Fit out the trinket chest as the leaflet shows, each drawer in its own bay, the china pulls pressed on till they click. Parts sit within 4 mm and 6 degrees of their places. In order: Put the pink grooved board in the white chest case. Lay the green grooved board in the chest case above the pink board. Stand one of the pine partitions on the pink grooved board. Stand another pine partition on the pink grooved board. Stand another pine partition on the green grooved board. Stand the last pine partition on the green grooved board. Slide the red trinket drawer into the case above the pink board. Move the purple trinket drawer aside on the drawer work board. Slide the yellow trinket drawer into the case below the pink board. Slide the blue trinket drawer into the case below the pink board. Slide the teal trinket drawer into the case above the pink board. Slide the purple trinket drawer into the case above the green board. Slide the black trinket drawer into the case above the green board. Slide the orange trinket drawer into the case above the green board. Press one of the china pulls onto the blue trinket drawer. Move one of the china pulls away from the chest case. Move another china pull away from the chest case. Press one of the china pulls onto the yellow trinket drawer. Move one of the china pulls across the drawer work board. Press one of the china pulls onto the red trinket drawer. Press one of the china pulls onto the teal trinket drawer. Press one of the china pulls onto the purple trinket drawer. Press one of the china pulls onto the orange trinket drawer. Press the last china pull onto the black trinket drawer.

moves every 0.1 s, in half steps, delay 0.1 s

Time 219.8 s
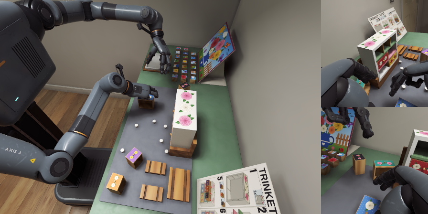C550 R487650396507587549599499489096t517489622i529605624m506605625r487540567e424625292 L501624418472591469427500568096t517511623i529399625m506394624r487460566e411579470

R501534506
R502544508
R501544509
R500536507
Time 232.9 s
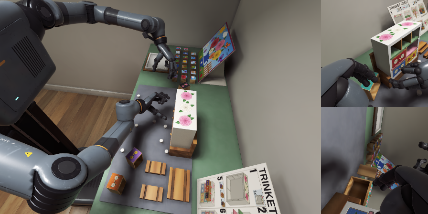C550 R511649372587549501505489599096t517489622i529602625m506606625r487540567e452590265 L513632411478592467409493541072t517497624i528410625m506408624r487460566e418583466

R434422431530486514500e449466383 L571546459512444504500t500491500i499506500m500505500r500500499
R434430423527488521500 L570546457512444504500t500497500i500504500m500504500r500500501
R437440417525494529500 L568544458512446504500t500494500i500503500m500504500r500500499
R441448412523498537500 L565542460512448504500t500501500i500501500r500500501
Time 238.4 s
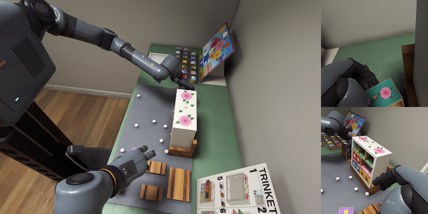C550 R484623298482591538589499545096t517489622i529603624m506606625r487540567e406545221 L540661396493595471406484470051t517488624i527420625m506420625r487460567e438602442

Lt500497500i500505500m500505500
Lt500496499m500502499
Lt501487498i500505499m500505498r500500497
Lt502479496i499509498m500509497
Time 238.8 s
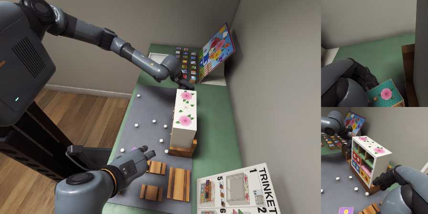C550 R484623298482591538589499545096t517489622i529603624m506606625r487540567e406545221 L540661396493595471406484470042t516484624i526426625m506425625r487460567e438602442

Lt502479496i499510498r500500497
Lt502478495i499512498m500512497r500500497
Lr500500497
Lr500500497
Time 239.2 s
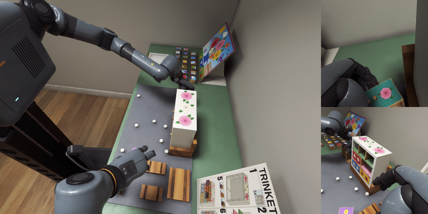C550 R484623298482591538589499545096t517489622i529603624m506606625r487540567e406545221 L540661396493595471406484470040t517482623i526426625m506426624r487459563e438602442

Lr500500497
L500496500
L500490500r500499497
L500480500
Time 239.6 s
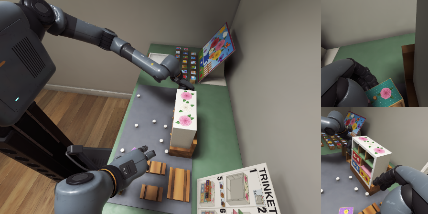C550 R484623298482591538589499545096t517489622i529603624m506606625r487540567e406545221 L540661396493595471406484470040t517482623i526426625m506426625r487459559e438602442

L500474500
L500474500r500499499
L500478500
L500486500
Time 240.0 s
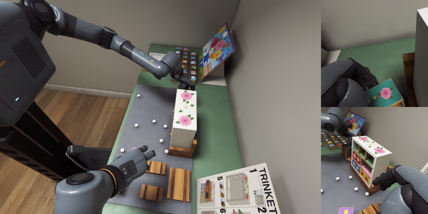C550 R484623298482591538589499545096t517489622i529603624m506606625r487540567e406545221 L540656395493595471406484470040t517482623i526426625m506426625r487458557e438601443

hold
L500498500
hold
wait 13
L478480506504504500500
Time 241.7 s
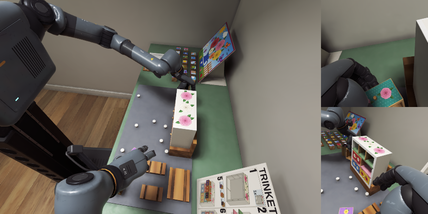C550 R484623298482591538589499545096t517489622i529603624m506606625r487540567e406545221 L540654396493595471406484470040t517482623i526426625m506426625r486458557e439600443

L457462510510508501500
L440450509518518503500
L431446503525526503500
L431452491533534503500e492460533
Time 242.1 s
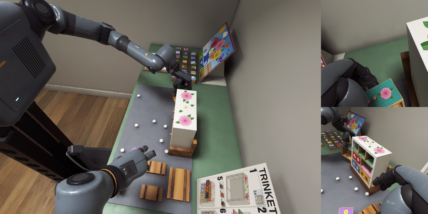C550 R484622298482591538589499545096t517489622i529603624m506606625r487540567e406545221 L530646397491598482404487477040t517482623i526426625m506426625r486458557e434596452

L438460480538540505500
L448470473541542505500
L455480469544542506500
L461486468544542506500
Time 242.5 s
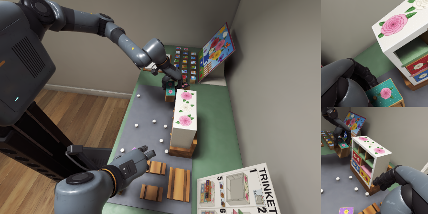C550 R484623298482591538589499545096t517489622i529603624m506606625r487540567e406545221 L517638394488598514401487502040t517482623i526426625m506426625r486458557e436589454

L466490467541542505500
L467494466541542505500
L470498467541542505500
L473500465541542505500
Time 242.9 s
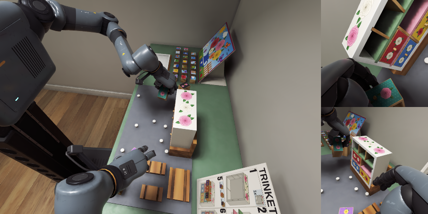C550 R484623298482591538589499545096t517489622i529603624m506606625r487540567e406545221 L510636388494588547406479528040t517482623i526426625m506426625r486458557e443588449

L473502465541542505500
L473504465541542505500
L476506465541542505500
L478506464541542505500
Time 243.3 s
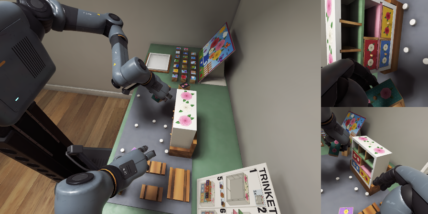C550 R484623298482591538589499545096t517489622i529603624m506606625r487540567e406545221 L505636382511569572420464547040t517482623i526426625m506426625r486458557e450587441

L478508464540542504500e531490462
L479512466540542504500
L480512468541540505500
L479512466541540505500
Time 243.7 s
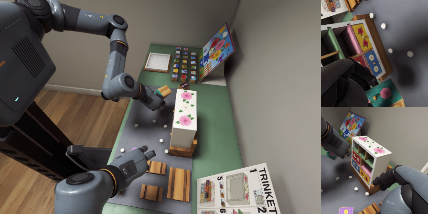C550 R484623298482591538589499545096t517489622i529603624m506606625r487540567e406545221 L501638374534545582438445556040t517482623i526426625m506426625r486458557e456585433

L482512467540542504500
L482512467540542504500
L483514468540542504500
L486516469540542504500
